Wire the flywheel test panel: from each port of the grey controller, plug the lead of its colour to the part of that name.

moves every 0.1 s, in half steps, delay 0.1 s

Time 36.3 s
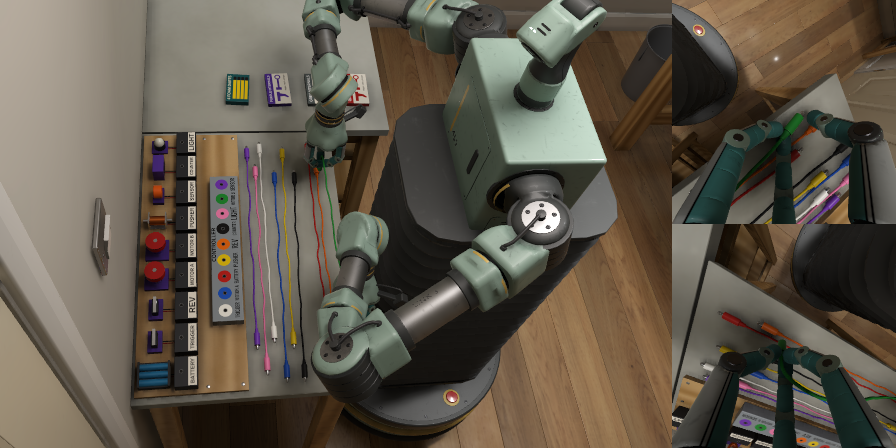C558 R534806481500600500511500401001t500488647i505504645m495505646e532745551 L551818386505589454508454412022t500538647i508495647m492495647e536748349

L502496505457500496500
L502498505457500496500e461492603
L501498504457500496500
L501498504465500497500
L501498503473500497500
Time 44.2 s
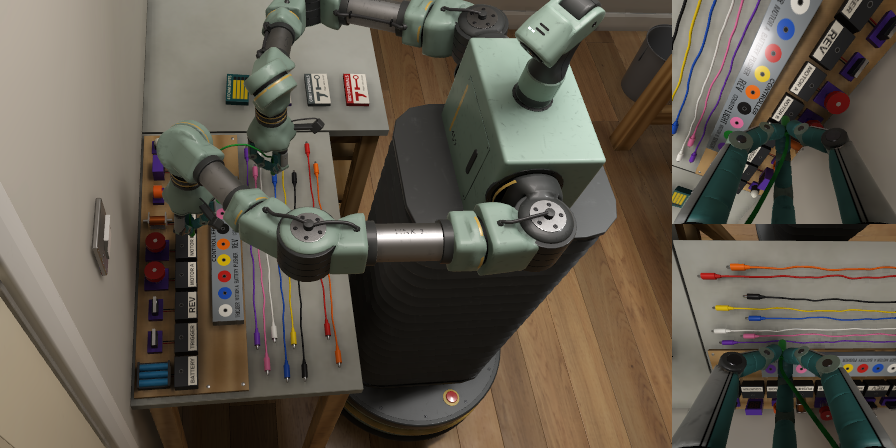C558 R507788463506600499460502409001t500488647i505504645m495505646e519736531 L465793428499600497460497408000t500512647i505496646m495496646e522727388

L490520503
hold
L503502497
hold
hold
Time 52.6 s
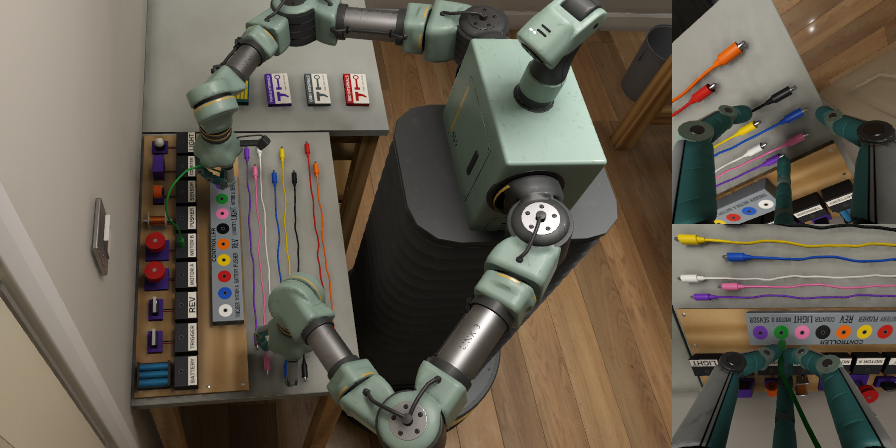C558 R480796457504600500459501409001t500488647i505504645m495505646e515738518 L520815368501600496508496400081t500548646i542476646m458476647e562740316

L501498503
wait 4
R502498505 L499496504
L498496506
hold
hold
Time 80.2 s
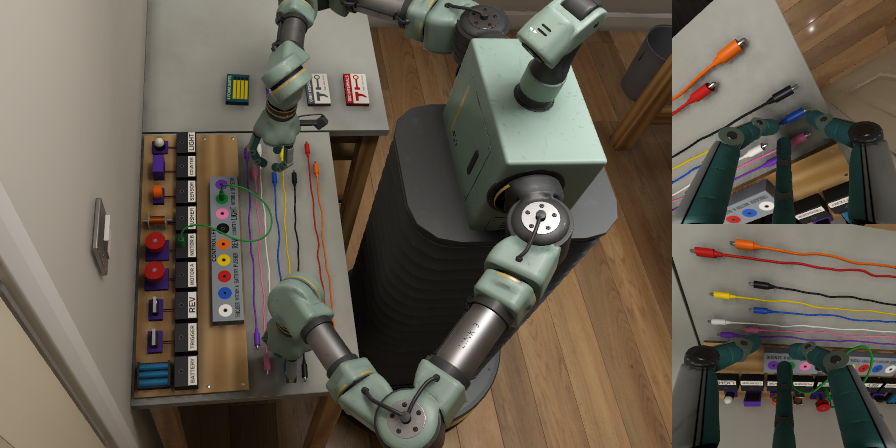C558 R510796470494600495477494403029t500463646i513507646m487508646e524735542 L519815369501600496508496400030t500538647i513492647m486492647e561741317

R548546527515458494500e502506501
R546550526513460494500e503512499
R538552524511464493500
R522554516508472494500
R503552510506480496500
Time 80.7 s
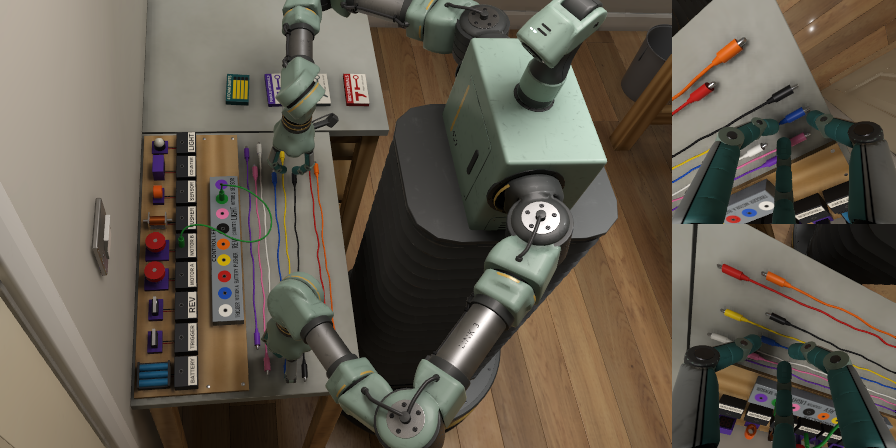C558 R518808475499600503505503400029t500463646i513507646m487508646e525737542 L519815369500600496508496400030t500538647i513492647m486492647e561740317

R478544503
R462534500
R459524497
R467514497
R480506497
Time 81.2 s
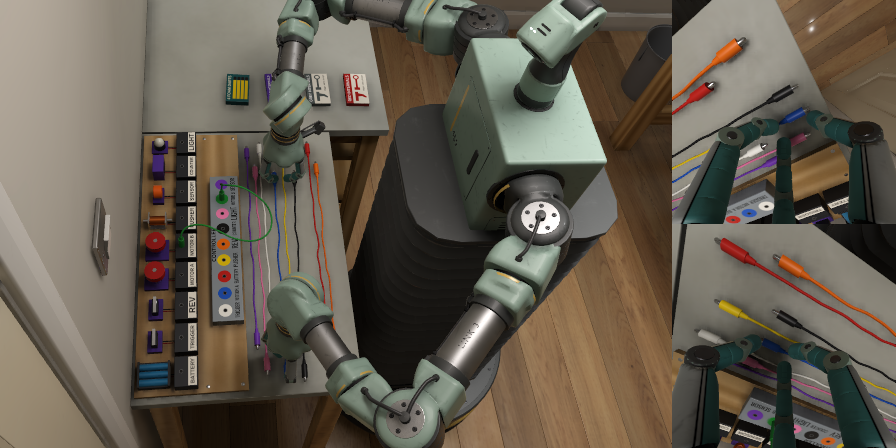C558 R510815475500600504507504400029t500463646i513507646m487508646e524741540 L519815369501600496508496400030t500538647i513492647m486492647e561740317

hold
hold
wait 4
L502504501
L503512499500498500500
L503520499
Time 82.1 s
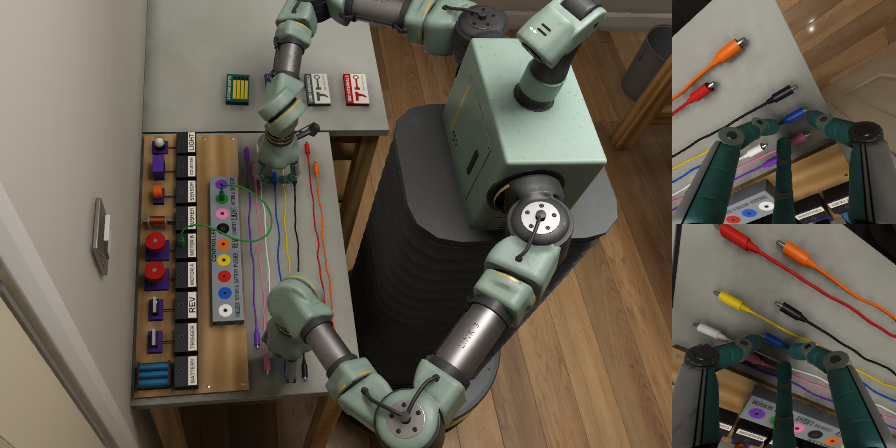C558 R509815475500600504507504400029t500463646i513507646m487508646e524741539 L519816369500600496508496400030t500538647i513492647m486492647e561741317

L501522498497498501500
L502520501
L502514501
L502510501500500500500
L502506501
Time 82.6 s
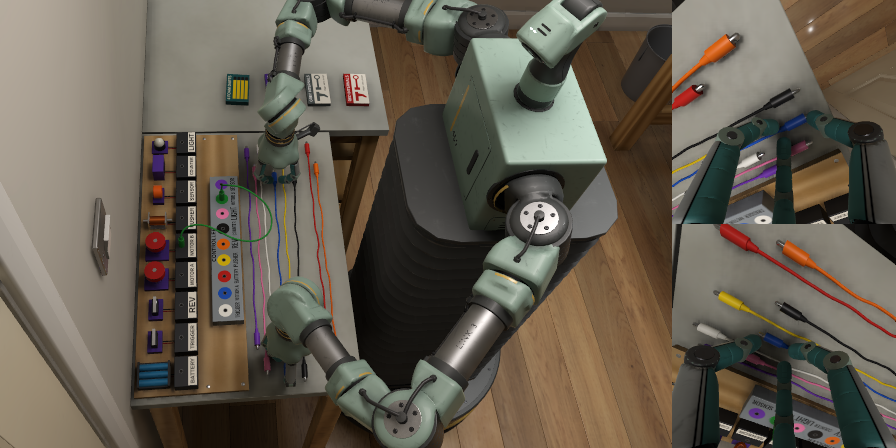C558 R509815475500600504507504400029t500463646i513507646m487508646e524741539 L519820368500600495509495401030t500538647i513492647m486492647e561743317

hold
hold
L502500501
hold
hold
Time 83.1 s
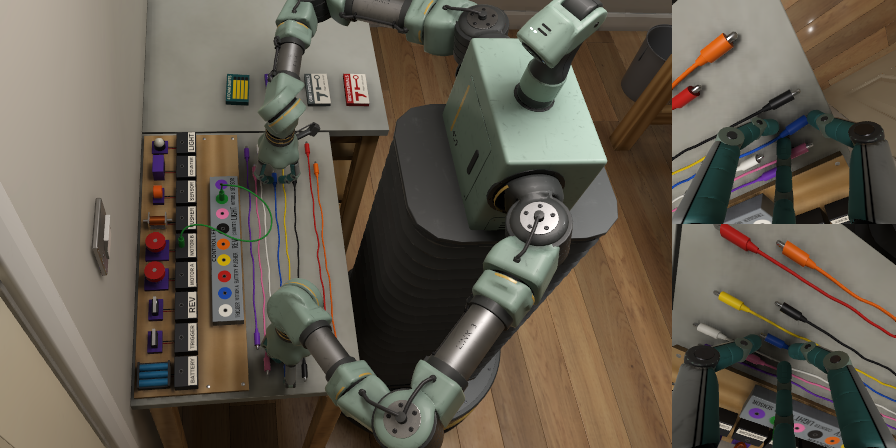C558 R509815475500600504507504400029t500463646i513507646m487508647e524741539 L519821368500600495509495401030t500538647i513492647m486492647e561744318

L503500499
L503500497
hold
hold
hold
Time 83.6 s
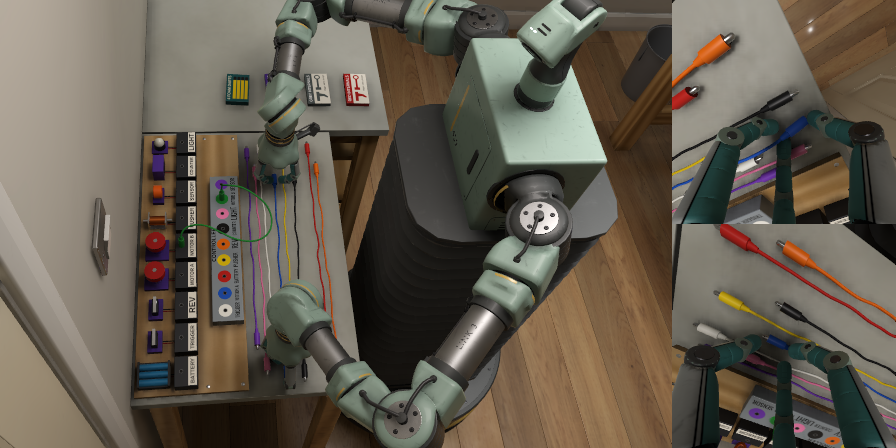C558 R509815475500600504507504400029t500463646i513507646m487508646e524741539 L519821368500600495509495401030t500538647i513492647m486492647e562744317

hold
hold
hold
Li496502500m504502500
hold
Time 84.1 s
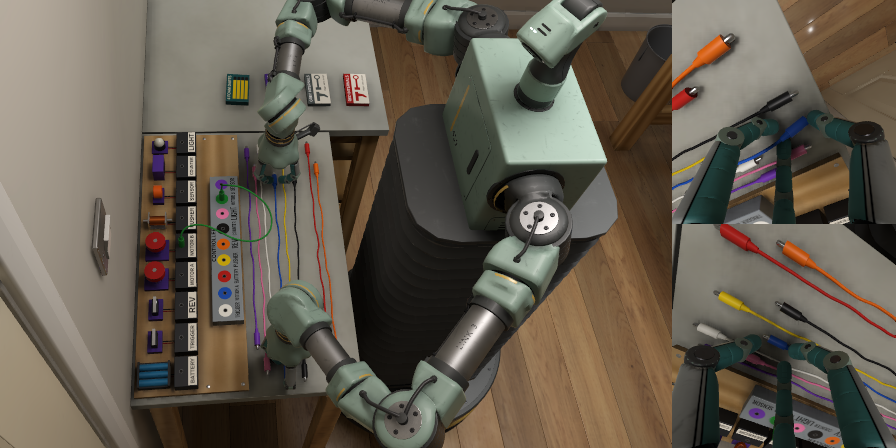C558 R509815475500600504507504400029t500463646i513507646m487508646e524741539 L519821368500600495509495401029t500538647i513493647m487492647e562744317

Li496502500m504502500
Lm503502500
hold
hold
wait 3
L501494503492500499500
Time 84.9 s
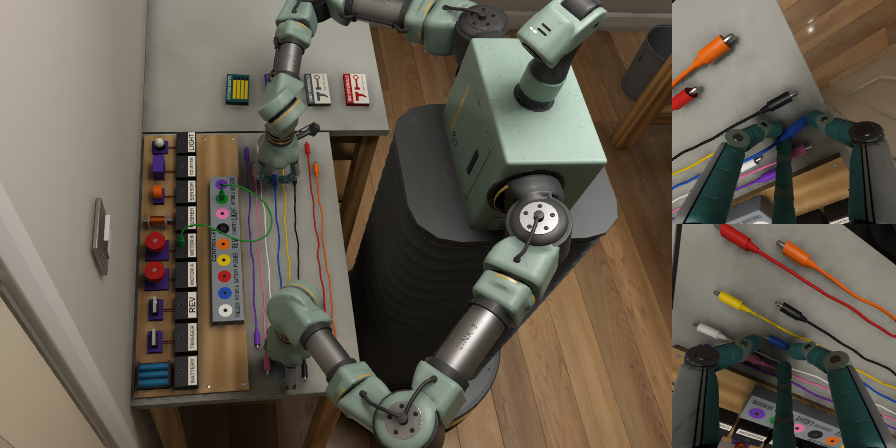C558 R509815475500600504507504400029t500463646i513507646m487508646e524741539 L519821368500600495509495401023t500538647i509495647m491495647e562744317

L501492504484500499500
L500488506472500497500
L501486509461500497500
L501486509455500495500
L501488509453500496500
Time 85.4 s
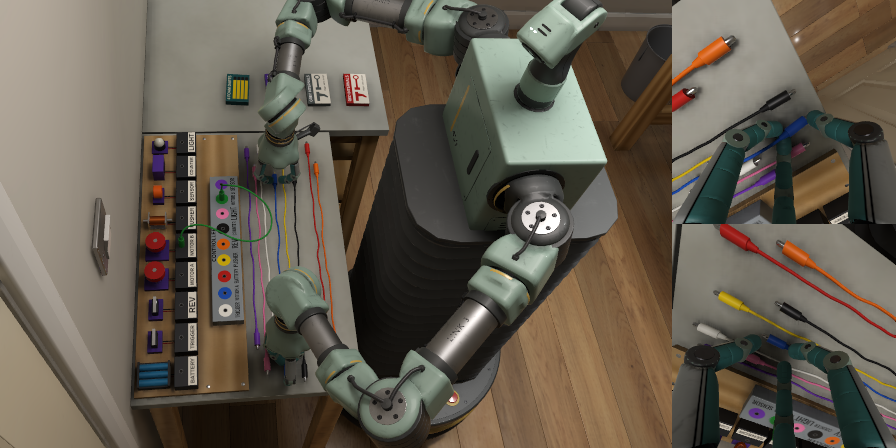C558 R509815475500600504507504400029t500463646i513507646m487508647e524741539 L519819368502597477509477403022t500538647i509495647m491495647e551741325

L499492508453500496500e418470584
L501494509453500496500e420468593
L500496506453500495500e426474597
L502496507455500495500
L502496507455500495500
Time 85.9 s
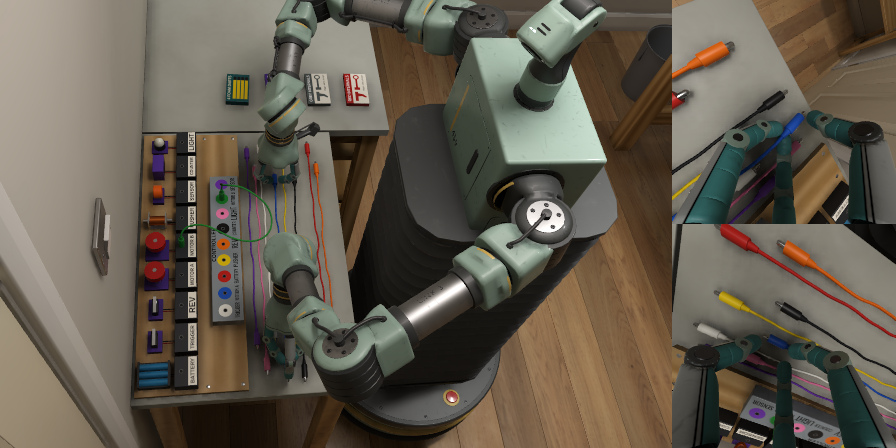C558 R509815475500600504507504400029t500463646i513507646m487508646e524741539 L519818369505583444507444418022t500538647i509495647m491495647e535736345

L502496507454500497500
L501498504461500497500
L501498503471500498500
L502498501484500499500
hold
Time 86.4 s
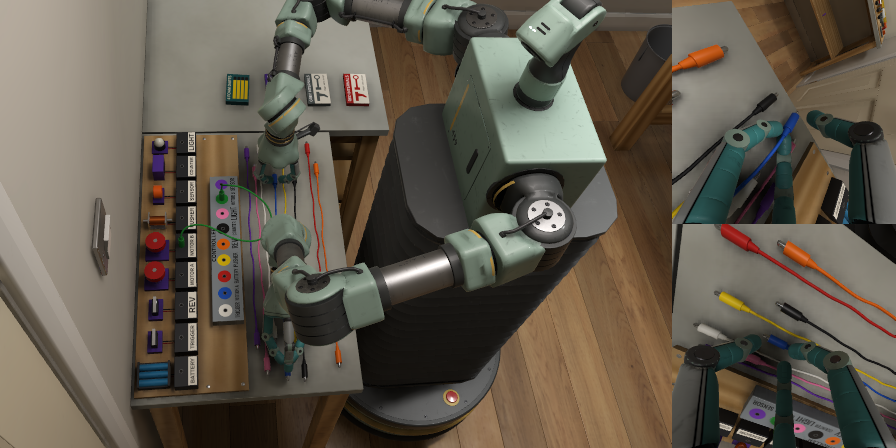C558 R509815475500600504507504400029t500463646i513507646m487508647e524741539 L519817369507562422506422438022t500538647i509495647m491495647e528736362

hold
hold
hold
hold
L503498497
